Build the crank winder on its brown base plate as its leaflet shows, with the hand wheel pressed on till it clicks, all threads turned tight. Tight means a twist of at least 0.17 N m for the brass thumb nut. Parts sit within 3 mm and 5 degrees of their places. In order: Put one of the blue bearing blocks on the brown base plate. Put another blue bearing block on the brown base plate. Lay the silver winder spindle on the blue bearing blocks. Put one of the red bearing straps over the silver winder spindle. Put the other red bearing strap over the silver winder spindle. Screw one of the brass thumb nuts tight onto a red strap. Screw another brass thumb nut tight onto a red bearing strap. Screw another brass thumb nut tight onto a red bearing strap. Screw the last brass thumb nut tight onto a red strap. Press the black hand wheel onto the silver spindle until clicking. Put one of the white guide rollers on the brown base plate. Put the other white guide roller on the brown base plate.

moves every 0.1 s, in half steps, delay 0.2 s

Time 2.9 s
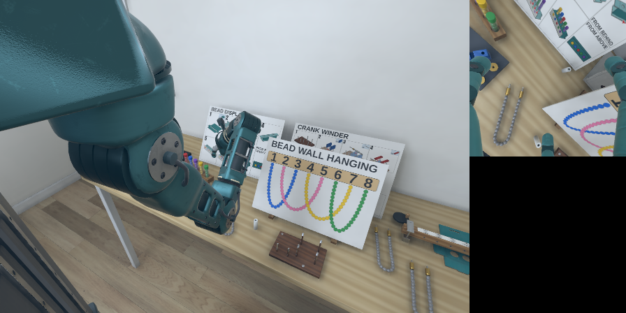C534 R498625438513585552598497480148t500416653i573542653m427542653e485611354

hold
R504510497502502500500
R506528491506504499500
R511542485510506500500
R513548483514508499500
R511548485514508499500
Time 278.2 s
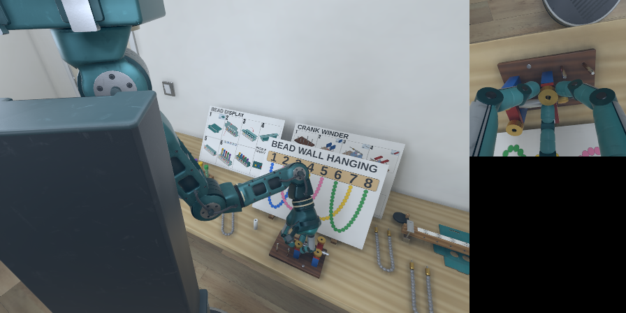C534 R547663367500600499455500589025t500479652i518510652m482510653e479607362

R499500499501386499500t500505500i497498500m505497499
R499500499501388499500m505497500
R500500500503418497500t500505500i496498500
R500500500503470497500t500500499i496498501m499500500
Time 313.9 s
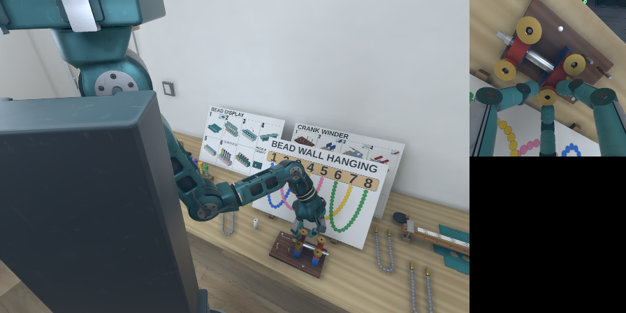C534 R554663378499600499405499531025t500479653i518510653m481511653e477608362

R500500500501492499500t500504498i495497497m505497497
R500500500501548499500t500507497i491495495m510494495
R500502500500586500500t500510496i488493493m513493493
R500500500500608500500i489494494
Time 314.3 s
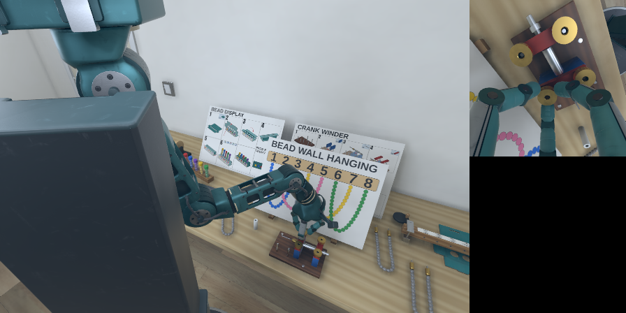C534 R554663378500600499400500501021t500481652i515509653m483510653e473609359

R500500500500614500500
R501500501500616500500
R501500501499616501500
R501500501499616501500
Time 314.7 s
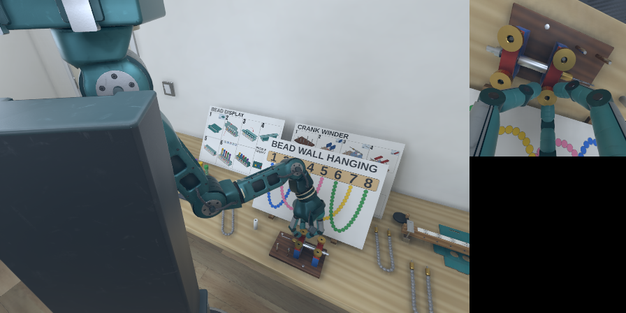C534 R553663378500600500429500571020t500482652i515509652m484509653e479607364

R503498500499612501500t500507497i491495496m510494495
R501498499499570501500t500503499i496498498m504497498
R501500499499516501500t500499500i500500499m499500500
R501500499501456501500i501500500
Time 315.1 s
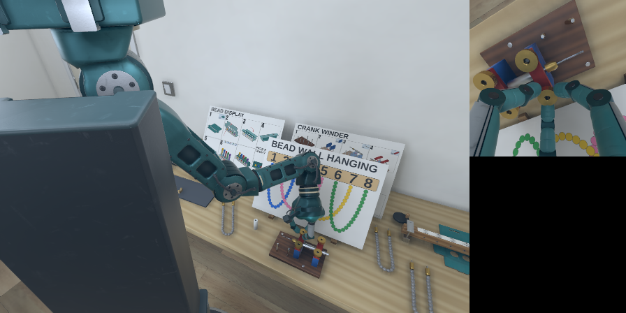C534 R554663378500600500501500600020t500482652i515509653m484509653e492599370

R500500500503412500500t500498500i501500500m498501500
R499500499500388500500t500498500i501501500m498501500
R499500499500384500500t500496500i502501499m497502500
R500500500500384500500t500498500
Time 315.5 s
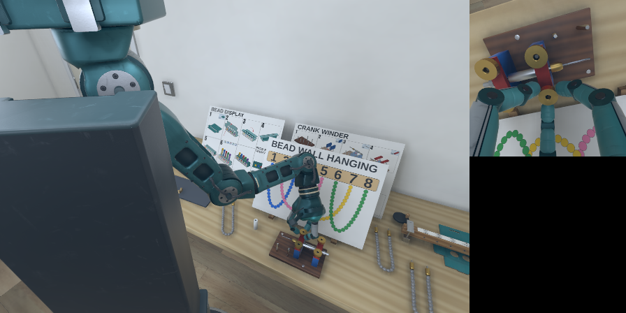C534 R554663378499600500464500593024t500480652i518510653m482510653e489601369

R500500500501384499500t500502500i498499500m503498500
R500500500501386499500t500505500i496498500m505497499
R499500499501390499500
R500500500501428499500t500505500i496498500
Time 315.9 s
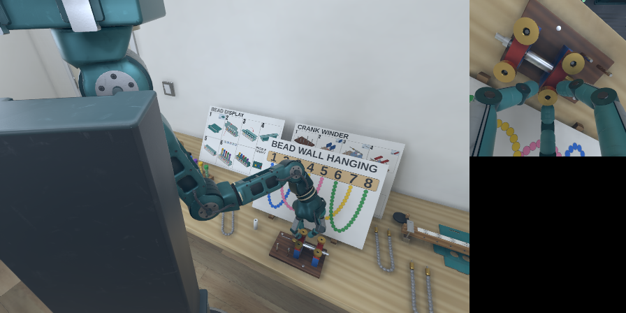C534 R554663378499600499406500535026t500479652i518510652m481511653e477608363

R500500500501482499500t500502499i498499499m503498499
R500500500503538500500t500505497i494497497m508496496
R499502501501580501500t500507496i492495495m511494494
R499500501500604500500t500506497i493496496m509494495
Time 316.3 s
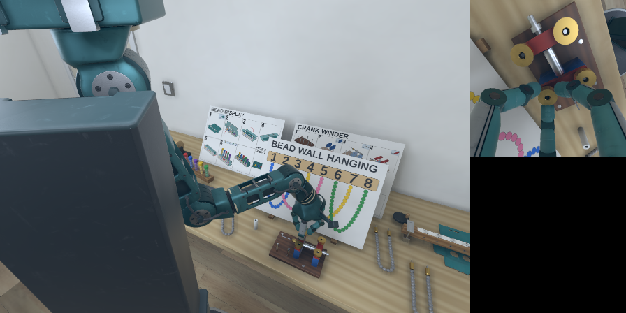C534 R554663378500600499400500499022t500481653i516509653m483510653e473609359

R500500500500614500500t500507497m510494495
R500500500500616500500t500508497i492495496
R501498501499616501500i491495496m512493495
R501498501499616501500
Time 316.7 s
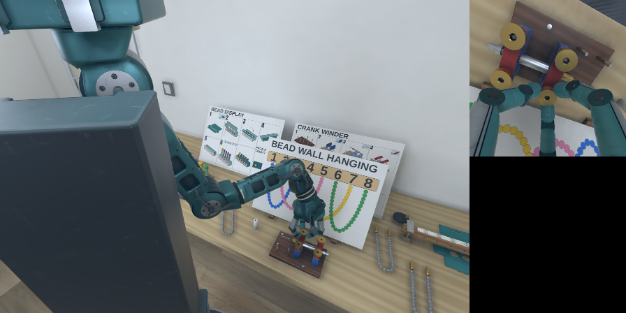C534 R554663378500600500426500567020t500481652i515509652m484510652e478607364

R503500500499616501500m511493495
R501498499499582501500t500504498i496498498m505497497
R501498499499528501500t500499500i499500500m499500500
R501500499500466500500i501500500m499501500
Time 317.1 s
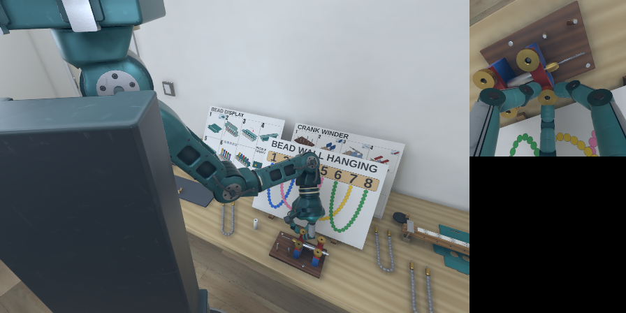C534 R554663378500600500490500600020t500482652i515509652m484509653e491600370

R500500500503418500500t500498500i501501500m498501500
R499500499501392501500t500498500i501501499m498501500
R499500499500384500500t500497500i501501499m497502500
R500500500500384497500
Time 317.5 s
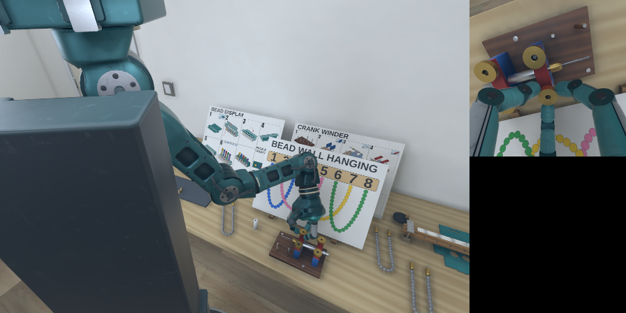C534 R554663378499600500477500597024t500480652i518510653m482510653e490601369

R500500500501384499500t500501500i501500501m501499500
R500500500501386499500t500505500i497498501m505497500
R499500499501388499500
R500500500501420499500t500505500i495497500m505497500
